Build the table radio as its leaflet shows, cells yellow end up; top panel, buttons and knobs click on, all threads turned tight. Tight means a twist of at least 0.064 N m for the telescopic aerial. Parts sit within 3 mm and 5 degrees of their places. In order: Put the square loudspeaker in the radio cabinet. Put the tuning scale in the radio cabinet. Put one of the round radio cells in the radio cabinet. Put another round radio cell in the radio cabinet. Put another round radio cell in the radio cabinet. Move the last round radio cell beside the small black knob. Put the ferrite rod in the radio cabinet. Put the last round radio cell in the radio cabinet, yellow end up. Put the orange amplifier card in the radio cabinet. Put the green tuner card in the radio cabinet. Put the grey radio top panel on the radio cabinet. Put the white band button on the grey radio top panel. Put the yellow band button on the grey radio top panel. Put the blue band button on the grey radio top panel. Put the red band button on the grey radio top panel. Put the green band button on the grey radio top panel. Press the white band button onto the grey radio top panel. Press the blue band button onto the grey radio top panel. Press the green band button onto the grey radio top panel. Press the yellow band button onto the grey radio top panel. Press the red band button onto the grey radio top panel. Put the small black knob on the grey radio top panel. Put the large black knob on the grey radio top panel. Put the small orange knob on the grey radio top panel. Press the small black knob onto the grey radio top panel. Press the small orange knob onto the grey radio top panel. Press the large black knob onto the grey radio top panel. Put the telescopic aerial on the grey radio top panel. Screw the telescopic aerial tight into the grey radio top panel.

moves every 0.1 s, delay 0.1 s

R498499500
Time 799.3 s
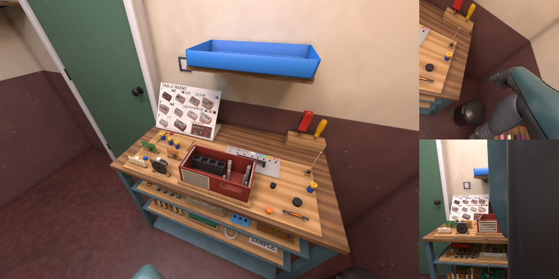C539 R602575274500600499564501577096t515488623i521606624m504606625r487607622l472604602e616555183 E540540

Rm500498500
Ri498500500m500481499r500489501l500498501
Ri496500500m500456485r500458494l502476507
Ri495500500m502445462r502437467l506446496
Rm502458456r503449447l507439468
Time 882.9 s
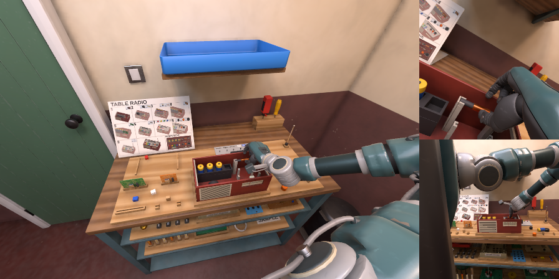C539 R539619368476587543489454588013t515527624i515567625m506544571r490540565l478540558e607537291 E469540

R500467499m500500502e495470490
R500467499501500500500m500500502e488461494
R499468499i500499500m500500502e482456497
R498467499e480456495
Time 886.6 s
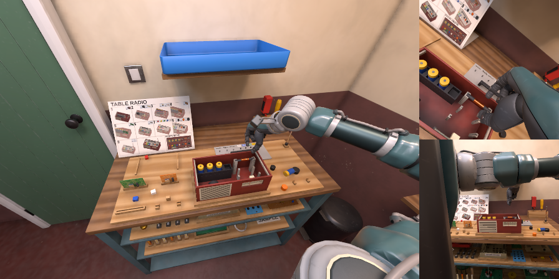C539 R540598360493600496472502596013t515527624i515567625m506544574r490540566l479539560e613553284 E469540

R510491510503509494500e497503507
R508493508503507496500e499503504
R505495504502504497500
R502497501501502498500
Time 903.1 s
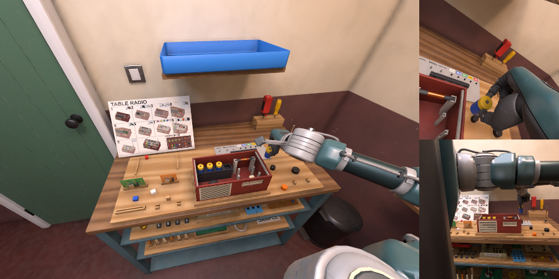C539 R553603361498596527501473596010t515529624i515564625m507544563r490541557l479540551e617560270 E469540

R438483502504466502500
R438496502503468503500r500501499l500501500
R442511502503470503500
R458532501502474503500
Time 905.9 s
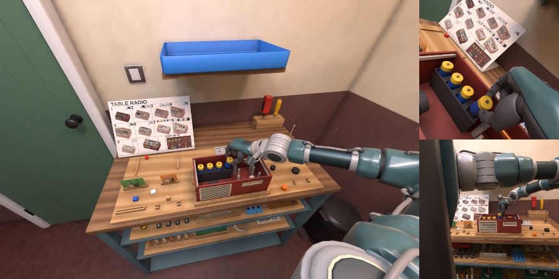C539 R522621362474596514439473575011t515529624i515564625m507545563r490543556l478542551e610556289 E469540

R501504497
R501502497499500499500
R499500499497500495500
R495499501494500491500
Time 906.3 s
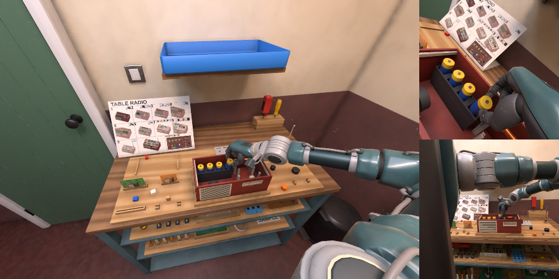C539 R522623362474596513439473575011t516529624i515564625m507545563r490543556l478542551e610556289 E469540

R493500502492500489500
R493501502493500490500
R495503501496500494500
R497507500
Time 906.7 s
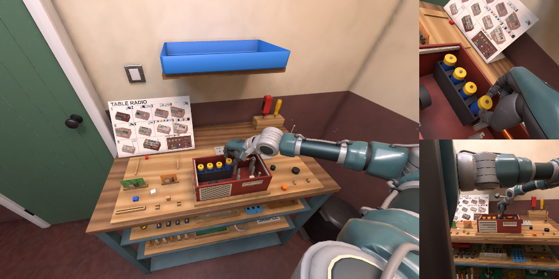C539 R521623363489599503436490576011t516529624i515564625m507545563r490543556l478542551e606557296 E469540

R499509499500500499500
R499509499
R499505499
R499502499
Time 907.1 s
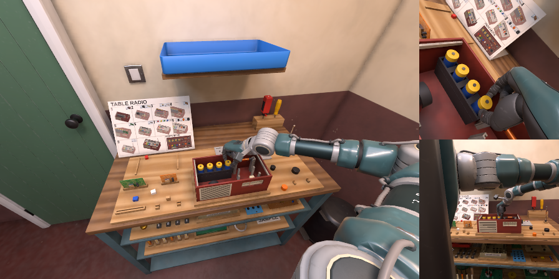C539 R520627363490599503436492576011t516529624i515564625m507545563r490543556l478542551e605557298 E469540

hold
hold
Rt501506499i501494499
Rt500499500i500499500
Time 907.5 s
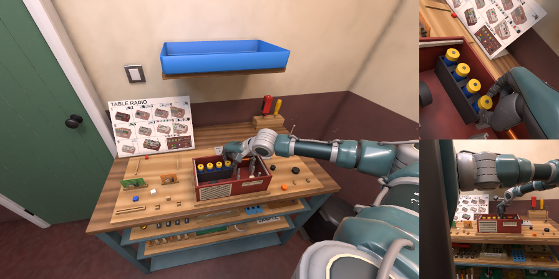C539 R520627363490599503436491576011t516529624i515564625m507545563r490543556l478542551e605557298 E469540

Ri500501500
Rt500498500i500501500
Rt500498500i500502500
Rt500497500i500503500
Rt500497500i500503500
Ri500503500m500499504r500499502l501498502
Rm500499506r500497503l501498503
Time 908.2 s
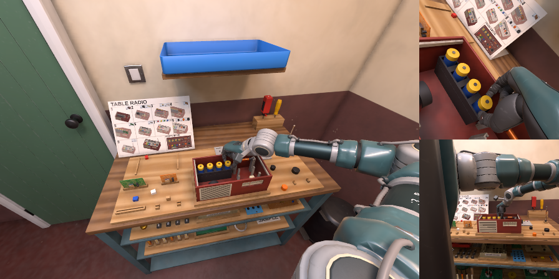C539 R520627363490599503436491576017t516524624i515568625m507545563r490543556l478542551e605557298 E469540

Ri500502500r500497503
R499495498m500500503r500499503
R499487498i500502500l500500502
R499482499
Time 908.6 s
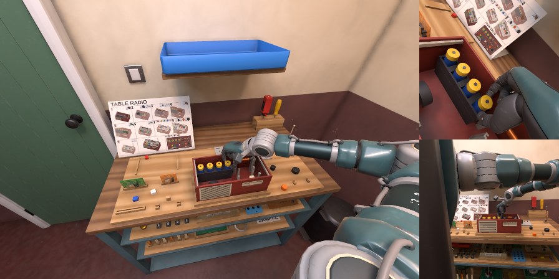C539 R520626363490599503436491576018t516524624i515570625m507544569r490540560l479540554e606557297 E469540

R500481499m500500501r500500502
R500485499m499499503r500500502l501499502
R499492498m499499504r500500502l501499503
R499497498m500500502r500500502
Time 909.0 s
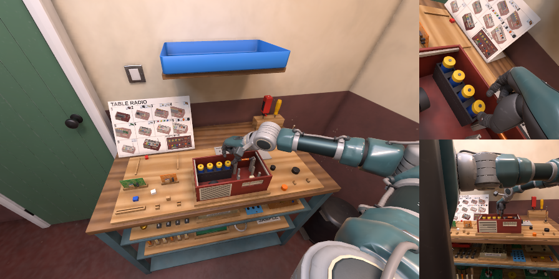C539 R520620363490599503436491576019t516523624i515571625m506543571r490540562l479539556e606557296 E469540

Ri500499500m500500502r500500502l500500502
Rr500500502
Rr500500502l500500501
hold
Rt499499500i500502500m500501501
Rt499492502i501511502m499501512
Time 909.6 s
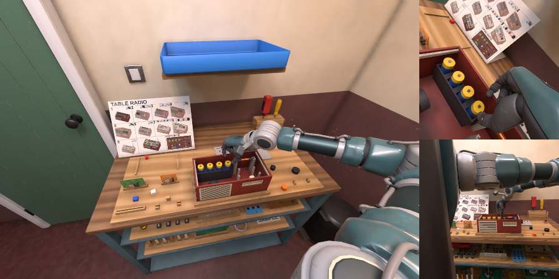C539 R520619363490599503436491576019t515523624i515571625m506543574r490540566l479539559e606557296 E469540

Rt499479502i503522502m498511533
Rt500470499i507529499m498539547
Rt501473497i506523497m498561537
Ri505514497m502546519
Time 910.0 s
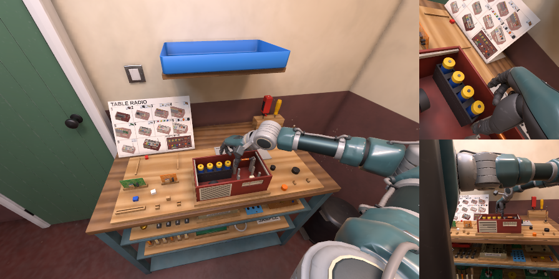C539 R520619363490599503436491576079t515495625i521601626m504578623r490540566l479539559e606557296 E469540

Rt500493498m503529502
Rm502510499
hold
hold
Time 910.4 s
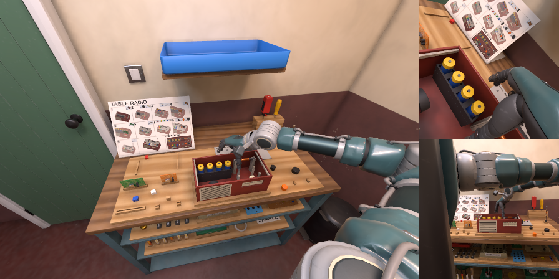C539 R520619363490599503436491576096t515488623i523605625m506606625r490540566l479539559e606557296 E469540

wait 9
R498497498t500502501i500499500m500499500
R492488497500502500500t500511501i500493500m500493500
R483480496500504500500t500516501i500489500m500488500
R466482493501507500500t500512501i501490500m500488500
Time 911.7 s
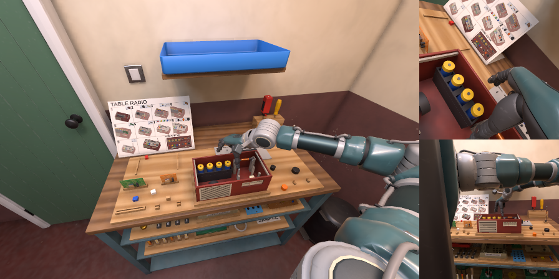C539 R517615363490599503438491578087t515496624i523597626m506600625r490540566l479539559e605557298 E469540

R450490490501510500500t500508500i501490499m500488500
R440498488502512499500t500502499i500488500m500488500e465502544
R438501488502513499500t500501498i500488500m500488500e455501548
R439501488502514500500t500507499i500487500m500488500e446501547
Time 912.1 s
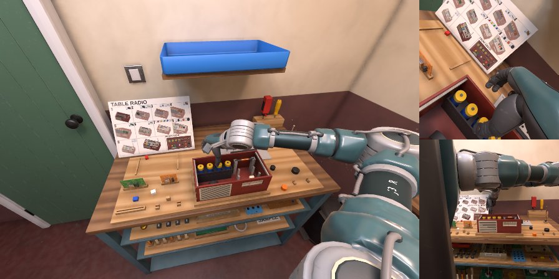C539 R495614359492599507451490587064t515504625i524583625m506584625r490540566l479539559e591558314 E469540

R440501487502515500500t500510500i500488500m500488500
R440501487502515499500t500511500i500488500m500488500
R440504488502514499500t500511500i500490500m500488500
R443512489501512499500t500511500i500495500m500495500e428510525
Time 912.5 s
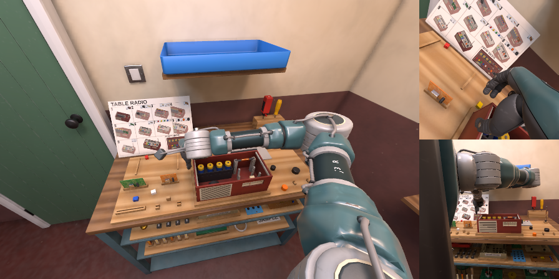C539 R471614354495599511470488595037t515516625i524568625m506569625r490540566l479539559e564560331 E469540

R449519489501511499500t500511500i500496500m500495500e434511517
R465524492501508499500t500504500i500499500m500499500
R482525495501505500500t500503499i500496499m500495499r500500499
R495516498t500502500i500499500m500499500r500501500
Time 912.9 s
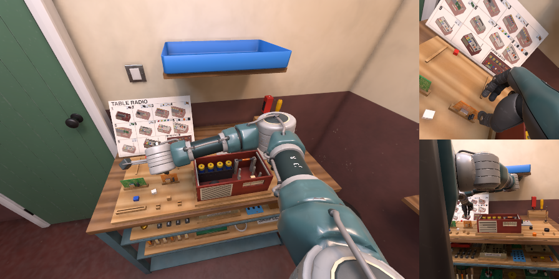C539 R456623352497599513481487597025t515525624i524564625m506565625r490540566l479539559e544565335 E469540

R499508498t500502500
R499502498t500506499i499499500m500499500r500500499
Rt500503500i500501500m500501500r500500501
Rt500504499i500499499m500498499r500499500
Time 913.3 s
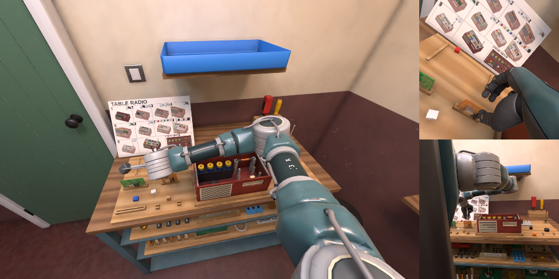C539 R456626351497599513482487597019t515529624i523563625m506564625r490540565l479539559e543567335 E469540

Rt500500501i500501500m500501500r500500501
R500501499
R500508501
R500516503501500499500
R500520503
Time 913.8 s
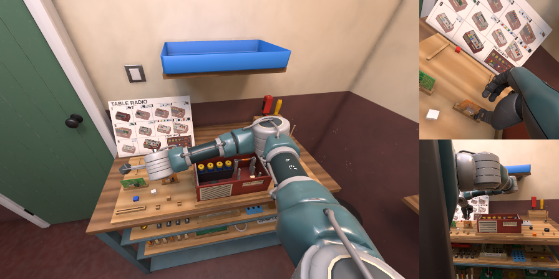C539 R456628352497599513482487597020t515529625i523564625m506564625r490540566l479539559e543569335 E469540

R500518502e498506499
R500512500
R500506500
hold
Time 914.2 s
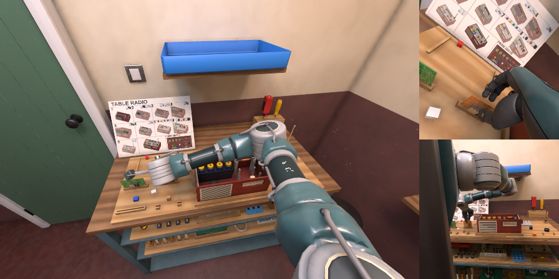C539 R456635353497599514482486597020t515529625i523564625m506564625r490540566l479539559e542571335 E469540

hold
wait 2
Rt500504499i500498500m500498500
Rt500506499i500496500m500496500
Rm500496500
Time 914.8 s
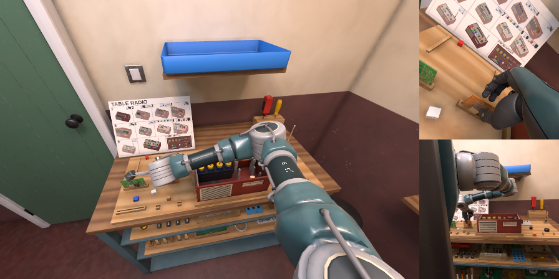C539 R456635353497599514482486597015t515532624i523562625m506563625r490540566l479539559e542571335 E469540

Rt500504500i500496500m500496500
Ri500496500m500496500
Rt500502500i500496500m500496500
Rt500503500i500496500m500496500
